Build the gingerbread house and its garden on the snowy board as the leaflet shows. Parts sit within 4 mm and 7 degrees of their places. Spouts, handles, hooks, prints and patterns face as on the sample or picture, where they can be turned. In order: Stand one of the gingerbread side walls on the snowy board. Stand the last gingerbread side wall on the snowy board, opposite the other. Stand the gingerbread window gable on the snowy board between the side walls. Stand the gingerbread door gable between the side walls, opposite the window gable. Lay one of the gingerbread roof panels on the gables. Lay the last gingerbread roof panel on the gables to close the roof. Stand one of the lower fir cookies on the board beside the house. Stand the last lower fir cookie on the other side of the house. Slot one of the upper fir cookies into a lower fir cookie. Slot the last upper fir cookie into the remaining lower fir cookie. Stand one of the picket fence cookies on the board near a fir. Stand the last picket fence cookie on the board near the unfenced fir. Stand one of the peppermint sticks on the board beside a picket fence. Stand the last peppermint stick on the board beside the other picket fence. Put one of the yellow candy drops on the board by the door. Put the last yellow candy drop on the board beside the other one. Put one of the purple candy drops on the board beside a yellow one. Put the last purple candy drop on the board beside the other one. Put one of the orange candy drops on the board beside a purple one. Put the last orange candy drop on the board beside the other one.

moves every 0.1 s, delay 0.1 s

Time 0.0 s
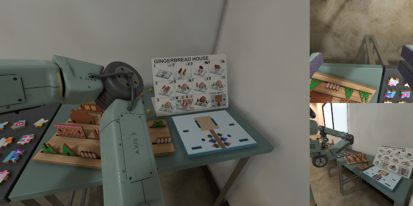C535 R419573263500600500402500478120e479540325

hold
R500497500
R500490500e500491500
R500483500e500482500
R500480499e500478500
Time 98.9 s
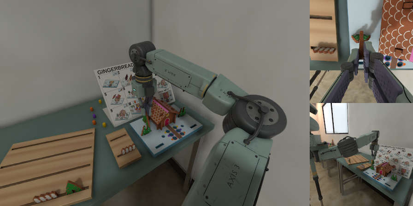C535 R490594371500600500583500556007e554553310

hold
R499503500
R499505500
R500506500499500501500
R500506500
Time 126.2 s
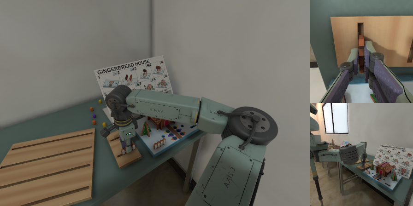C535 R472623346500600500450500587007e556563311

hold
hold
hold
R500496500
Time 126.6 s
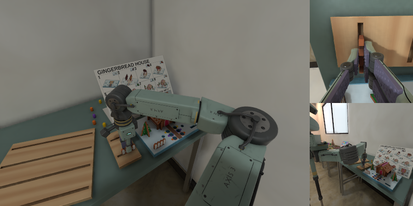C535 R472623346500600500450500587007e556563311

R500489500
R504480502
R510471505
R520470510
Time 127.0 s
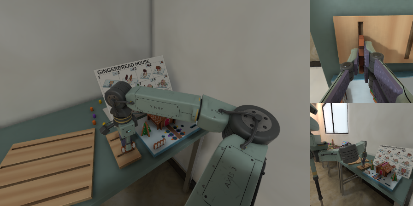C535 R473618346500600500450500587007e556561310

R533479516500499500500
R544488521
R548494522500499499500
R547497522500498499500
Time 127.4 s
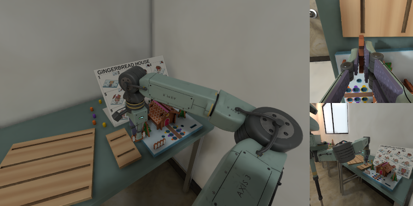C535 R486608353499600500449500586007e562559304

R546499522
R547499523500499499500
R547499523
R547499523501498500500
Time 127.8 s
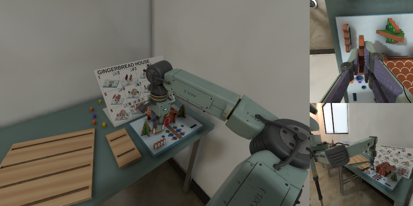C535 R507607362500600499447500585007e567561297

R547499522501498500500
R547499522
R547500523500499499500
R546502523
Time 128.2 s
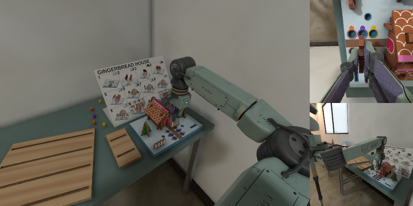C535 R527607372499600500446500584007e570563294

R546506523501498499500
R538512519
R527519513
R514521507
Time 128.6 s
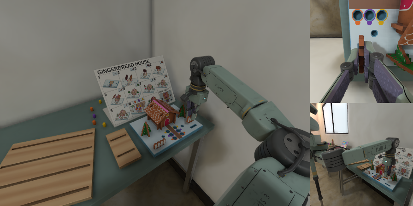C535 R547609381499600499444500583007e570565295

R505518503
R500511501
hold
hold
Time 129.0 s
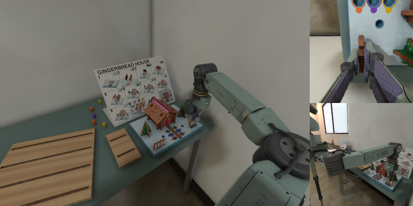C535 R550617383500600500444500583007e570569296

hold
R500502500
R500504501
R500506501
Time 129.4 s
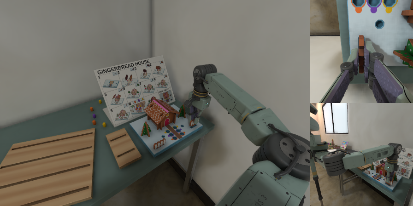C535 R550618383500600500444500583007e570569296

R499507500
R499507499
R500506500
R500505500
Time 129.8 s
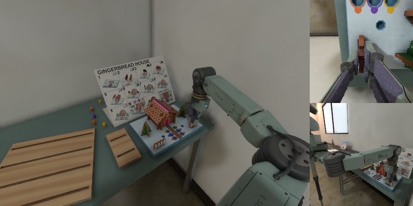C535 R550620383500600500444500583007e571570296

R500504500
hold
R501501500
hold
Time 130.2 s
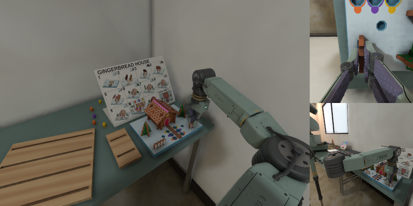C535 R550622383500600500444500583007e571571296

hold
R500500500500500500518
hold
hold
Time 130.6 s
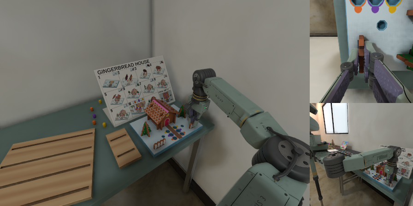C535 R550622383500600500444500583008e571571295

hold
hold
hold
R500499500
R500492500
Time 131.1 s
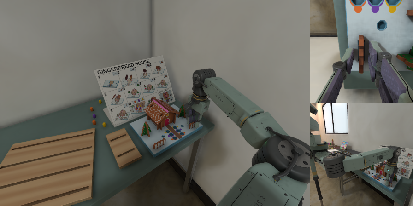C535 R550622383500600500444500583025e571571295

R499483500
R498467500502499499500
R496455500504498497500
R486452500505497496500
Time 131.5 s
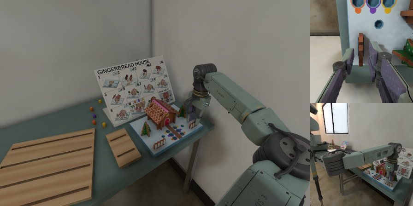C535 R550614383500600501443499582025e570567295

R473456499506496495500
R459469500508495494500
R450481500509495493500
R446490502508495493500
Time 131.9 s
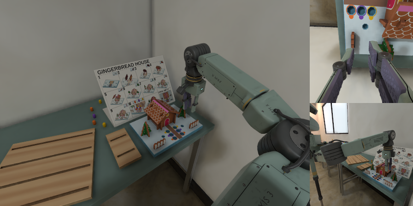C535 R539596383508599512438496579025e568557295

R443491504508495493500
R444493504508495493500
R447497504507495494500
R453503504506496495500
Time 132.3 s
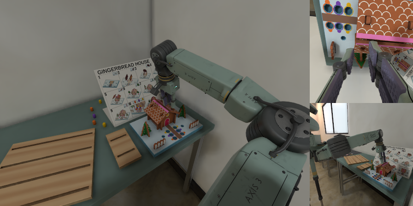C535 R515592384518595524432494573025e561551301

R465508503504498497500e484500516
R481508501502499499500e492504510
R493507500501499500500
R499504500
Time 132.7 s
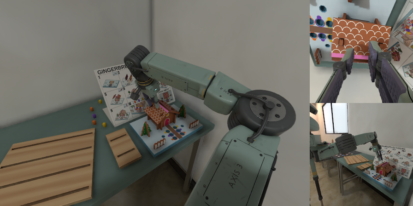C535 R500594385522593531429493570025e554549307

R500502500500500500500
R500500500
hold
hold
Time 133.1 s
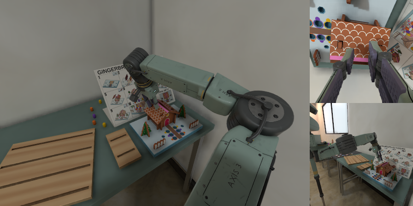C535 R499595385522592531429493570025e554550308

B501503499
B503509497
B505516494
B507522491
B509528489
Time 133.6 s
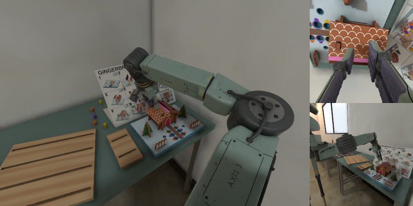C535 R499595385522592531429493570025e554550308

B510532488
B511536486
B512538485
B513540484
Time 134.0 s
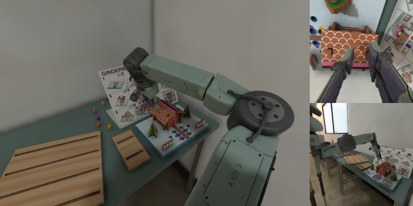C535 R499595385522592531429493570025e554550308

B514541483
B513540484
B512538485
B511536486
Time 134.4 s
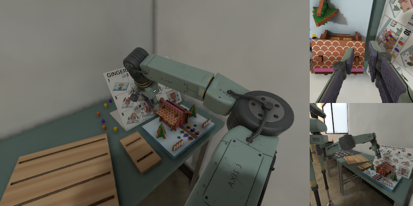C535 R499595385522592531429493570025e554550308

B510532487
B509527489
B507522491
B505516494
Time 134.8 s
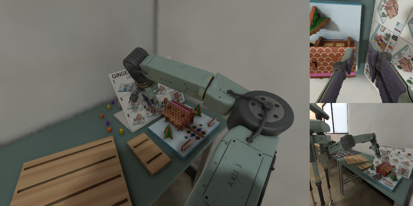C535 R499595385522592531429493570025e554550308

B503510496
hold
hold
hold
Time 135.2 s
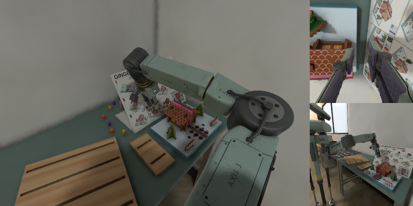C535 R499595385522592531429493570025e554550308

hold
R499499500
R498493500
R495485499501500499500
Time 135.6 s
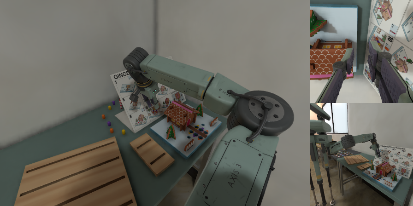C535 R499595385522592531429493570025e554550308

R482479497502499498500
R467476495502498498500
R454481494502498497500
R448489493503498497500
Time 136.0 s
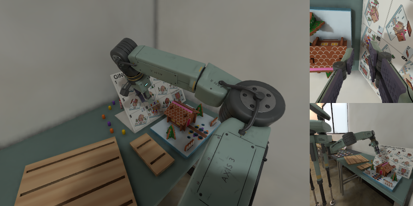C535 R489586384523591534427493568025e549545310

R446496493504498497500
R446500492504498496500
R446503493504498496500
R446505493504498496500
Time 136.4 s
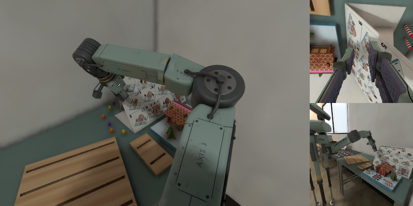C535 R466584381528588540425494566025e533540317

R447507495504498496500
R446508496504497496500
R448510500504497496500e452507513
R454512506504497496500
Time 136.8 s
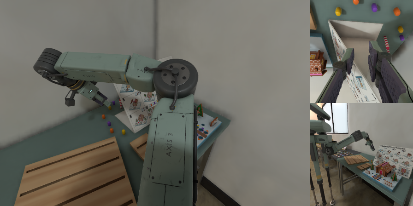C535 R443587379532583545423495563025e512539324

R470515520503498496500
R490515535503498497500
R507514546504498497500
R516511550504497496500
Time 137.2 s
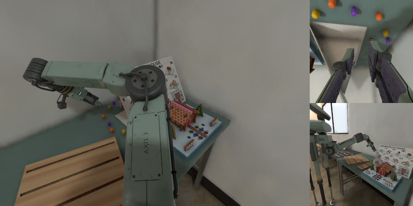C535 R432593390536579550421497561025e496543328

R520510551504497496500
R522510551504498497500
R524512552503498497500
R524514550503498497500
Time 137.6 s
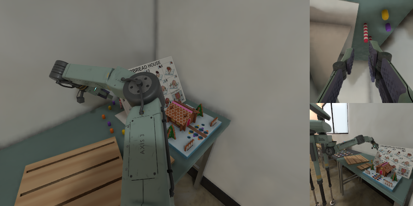C535 R441598411539574555419499559025e494549330

R520516540503498497500
R515516529503498498500
R509514516
R505511507
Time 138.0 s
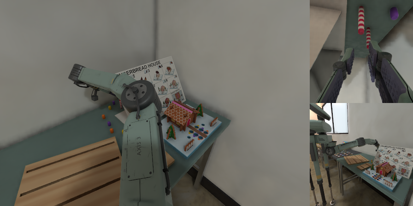C535 R448605427540571558418500557025e492556333

R502507502
hold
R500500500
hold
R500500500500500500504
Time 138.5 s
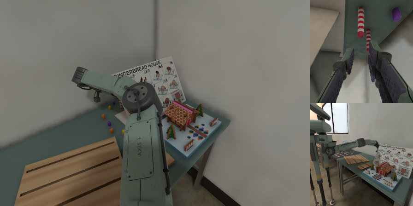C535 R448607427540571558418500557025e492557333

R500504500
R501510499
R501516499
R500519500
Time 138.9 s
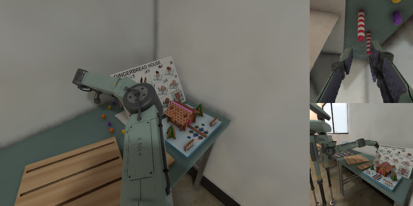C535 R448610427540571558418500557029e493558333

R500521500
R500521500
R500515500
R499509500
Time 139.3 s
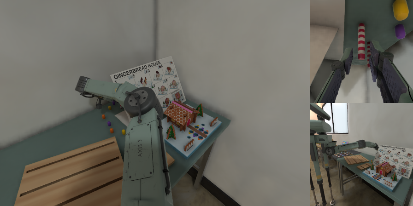C535 R449618427540571558418500557029e493562334

hold
hold
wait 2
R501500500500500500478
hold
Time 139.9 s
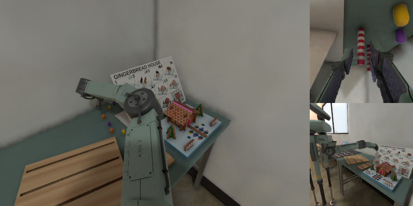C535 R448620427540571558418500557029e493563334

R500500500
hold
hold
hold
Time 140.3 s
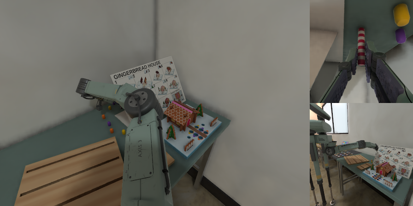C535 R448620427540571558418500557012e493563334

hold
hold
R500498500
R500492500
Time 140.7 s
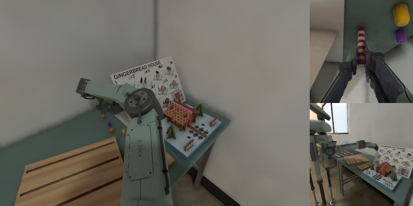C535 R448620427540571558418500557011e493563334

R500483498
R498471490
R495462480
R494464466
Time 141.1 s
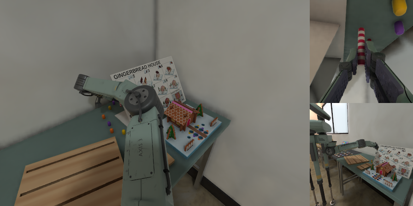C535 R448613426540571559417500557011e494559333

R494473454e517476492
R495483448e518480492
R497487446e516482492
R502487447499503500500
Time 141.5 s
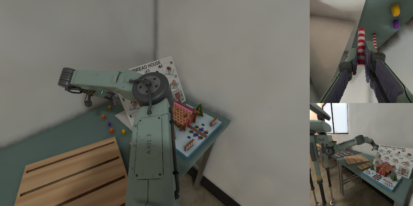C535 R445600407539570559417499556011e501548330

R507485448498505500500
R515482451498506500500e519488492
R524479455499506500500e526494493
R535478463499507500500e532492489
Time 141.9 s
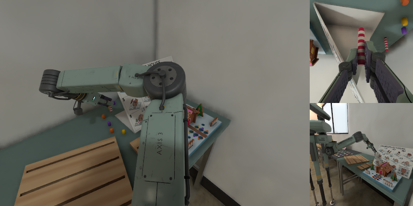C535 R448593385542571557420500560011e509541326

R542479470499508500500e534488484
R547481477499508500500e537488481
R551485483499508500500e539491479
R554489487499508500500e540494477
